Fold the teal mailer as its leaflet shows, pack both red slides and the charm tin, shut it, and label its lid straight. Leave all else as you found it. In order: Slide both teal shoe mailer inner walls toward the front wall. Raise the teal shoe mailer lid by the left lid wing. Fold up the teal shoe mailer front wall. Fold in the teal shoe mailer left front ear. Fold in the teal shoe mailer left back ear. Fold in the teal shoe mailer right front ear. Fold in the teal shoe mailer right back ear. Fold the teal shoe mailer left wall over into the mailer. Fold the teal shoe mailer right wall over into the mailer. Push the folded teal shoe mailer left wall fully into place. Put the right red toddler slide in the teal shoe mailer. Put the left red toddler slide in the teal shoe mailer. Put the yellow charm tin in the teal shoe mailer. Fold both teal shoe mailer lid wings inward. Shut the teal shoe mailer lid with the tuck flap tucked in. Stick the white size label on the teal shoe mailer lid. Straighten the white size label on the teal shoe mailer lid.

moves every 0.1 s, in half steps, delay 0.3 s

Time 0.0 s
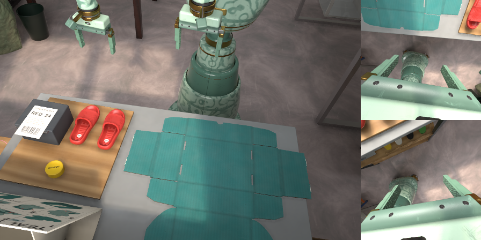C550 R429657461500600499404500528110e415595532 L515630426500600500404500528110e586562432

hold
B502501503
B506504510
L501500498 B512507519
R502500497 B517510526
B520512530
B521513531
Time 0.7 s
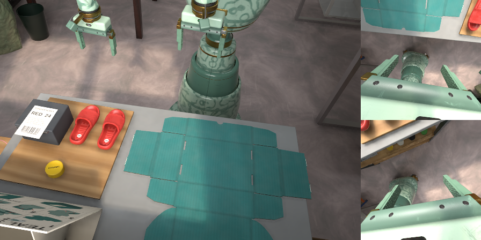C550 R432657455500600499403500526110e416595525 L519630423500600499403500525110e590562430

B519511529
B515509524
B510506516
hold
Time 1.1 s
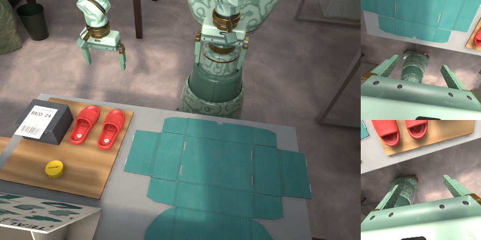C550 R444657433500600499401500516110e421595503 L533630409500600500401500516110e602562425

hold
hold
B500500500
L497500500502498504500
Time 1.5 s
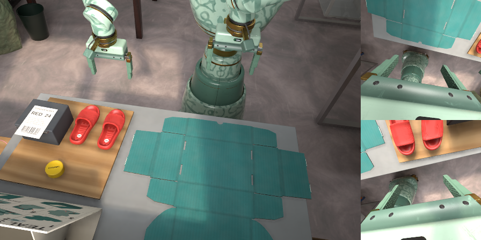C550 R447657428500600499401500514110e422595496 L537630406500600500401500514110e606562423

L489500505504492508500
L481500509507486510500
L474498513510482514500e503508500
L465496514513476519500e506512499
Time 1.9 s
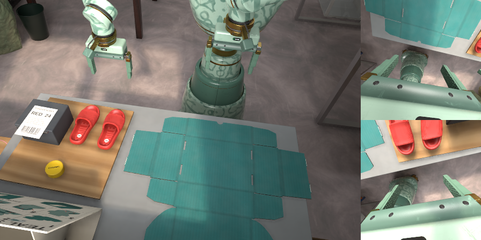C550 R447657428500600499401500514110e422595496 L536630407497600501401497511110e607563423

L458494517517470524500e507522497
L451492517522464528500e507528497
L447484516528460530500e508532499
L442476513534454534500e513536499
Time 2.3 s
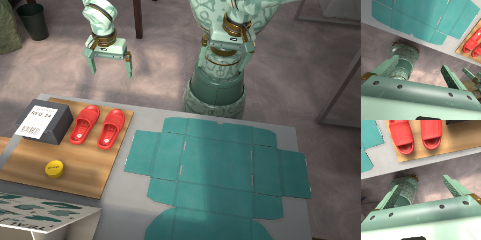C550 R447657428500600499401500514110e422595496 L528629410482598510402483491110e608566423

L438468507540446536500e514540500
L440458499548442536500e516542502
L441448490557438538500e519546504
L447440474564432538500e518552506
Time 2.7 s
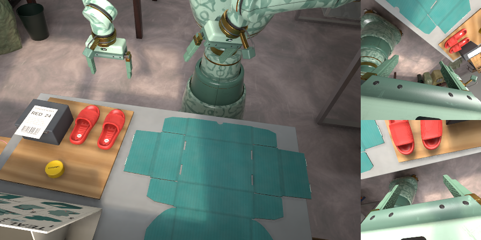C550 R447657428500600499401500514110e422595496 L515624412453586521418467452110e610573423

L456434459573430539500e521552508
L469428441581428541500e522552511
L485426418591426545500e525556513
L507430397598428548500
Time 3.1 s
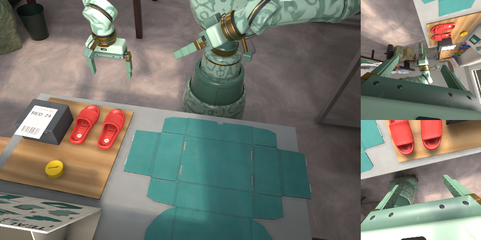C550 R447657428500600499401500514110e422595496 L504612407420556524462485409110e613583424

L533442378604430550500
L560456361611430555500
L588476349613432559500
L616500344616434565500
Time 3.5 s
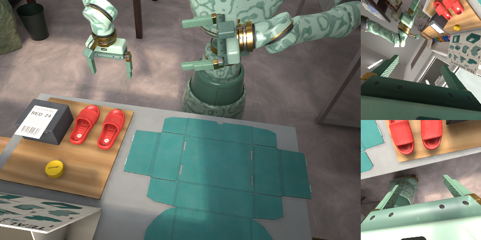C550 R447657428500600499401500514110e422595496 L505597385401514499508551415110e619596427

L632522353614438571500
L625532380608446572500
L592528416599460571500
L562524441590468569500
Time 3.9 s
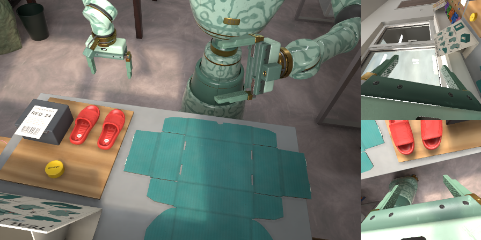C550 R447657428500600499401500514110e422595496 L529596352414489451493599489110e625607433

L545528454586472569500e503496500
L542534461583472569500e502492497
L544540470580470570500e505492496
L542548479576468569500e505492496
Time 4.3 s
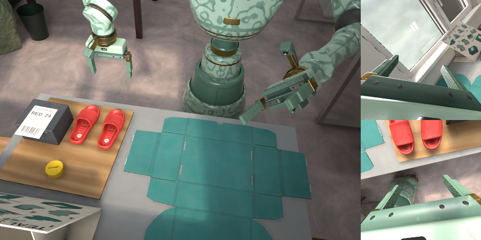C550 R447657428500600499401500514110e422595496 L544603337436495424441567545110e627608434

L542552483573466567500e505490496
L544558490570464564500e505490496
L550564496567460560500e508494499
L555566502563458557500e512494501
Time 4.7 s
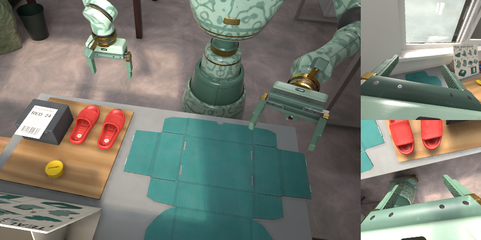C550 R447657428500600499401500514110e422595496 L554613331454514412411496546110e628606434

L559568510560454553500e514496500
L559566517557454548500e516496502
L554562521550454543500e515496503
L549556525545454540500e513496502
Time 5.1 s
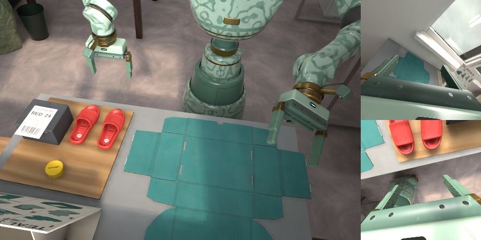C550 R447657428500600499401500514110e422595496 L566628332471540413418443502110e631605434

L543552529542458535500e513498502
L538548532538460530500e510498503
L533540533534462524500e509496501
L530534531529466521500e509496501
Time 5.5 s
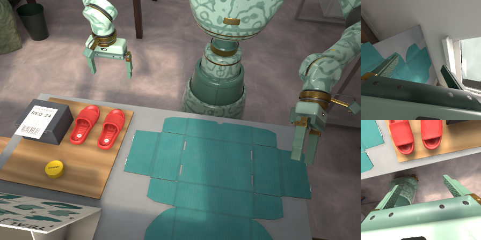C550 R447657428500600499401500514110e422595496 L577641337483562424446429454110e634605434

L525528527524472517500e506498502
L520522524522476513500e504498501
L517518522517480510500e504498501
L511514515513484507500e503500502
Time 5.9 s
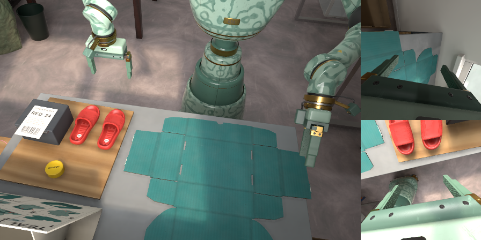C550 R447657428500600499401500514110e422595496 L583650344489576436474435428110e636605435

L507508510508488506500e503500502
L504504508505494503500
hold
hold
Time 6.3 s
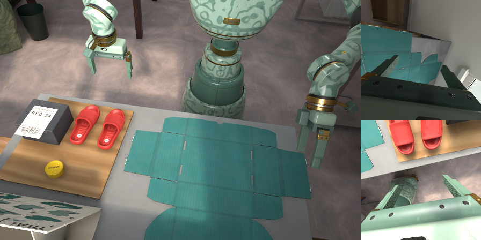C550 R447657428500600499401500514110e422595496 L586653347492581443488442419110e637605435

hold
L500498500
hold
L502496501
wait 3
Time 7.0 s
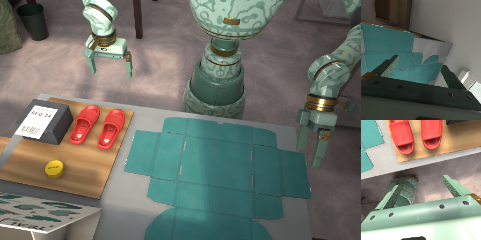C550 R447657428500600499401500514110e422595496 L586653348492582443488443419110e637604435

R513502465492500501460 L494516467500500500460
R528504427483500503460 L490532434500500500460
R538506402480500503460 L489534429500500500460
R542506390478500504460 L492528443500500500460
R543504388473500503460 L495514469498500499460
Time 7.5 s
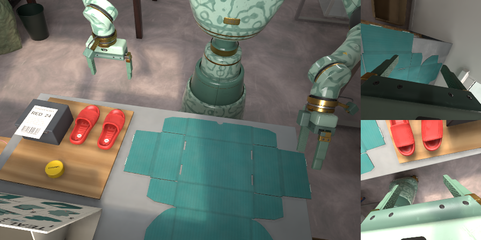C550 R449657423499600495401500514093e425598492 L586655343492582443489443419083e629604432

R544504387472500505461 L499502492498500499469
R545504385472500505500
R545504385472500505500
R544502384472500505500
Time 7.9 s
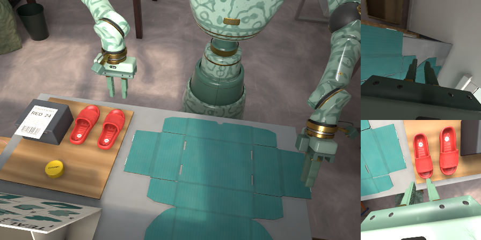C550 R458659399497598478401500514014e436605477 L584660333492582444488443419005e617601429

R542502385472500505500
R544502387472500505500
R543502391473500503500
R535500410478500504500
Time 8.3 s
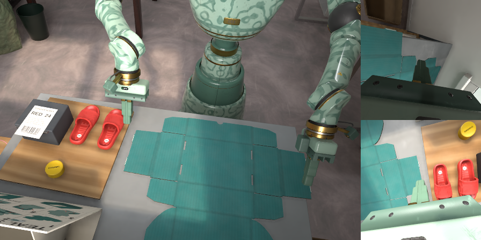C550 R468660373494592460401500514000e452607463 L584660333492582443488443419000e617601429

R525500434482500504500
R514498466
R505496489
hold
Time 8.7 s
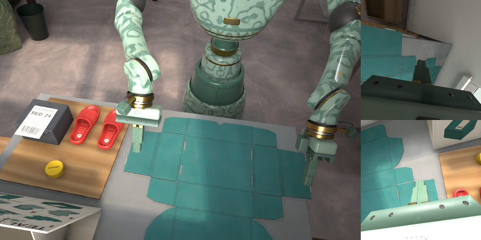C550 R476661352492584446401500514000e469604452 L584660333492582443488443419000e617601429

hold
R500502500 L500500500
R500512500e502518501 L500510500e498520503
R500528500e502546504 L499526502e495552507
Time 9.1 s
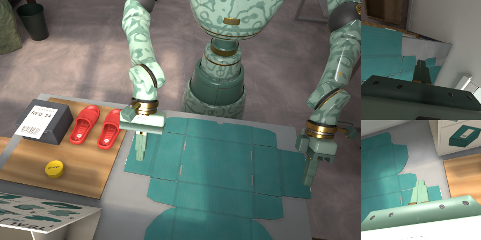C550 R477660349492582444401500514000e471604451 L584660333492582443488443419000e617601430

R500544500e504566505 L499544502e494574508
R501550498e507572505 L501552498e490576507
R500552500e508568503 L501550498e488574506
R502544501e503566502 L500542500e490572507
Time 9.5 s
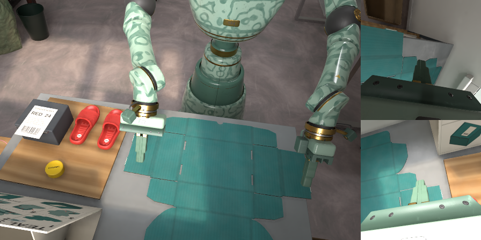C550 R477665349492582444401500514000e472612451 L584665333492582444488443419000e616611431

R499536502e502566504 L502538501e490572507
R500528500e504566505 L500528500e487572508
Re507552505 Le481558509
L502500501497498500500
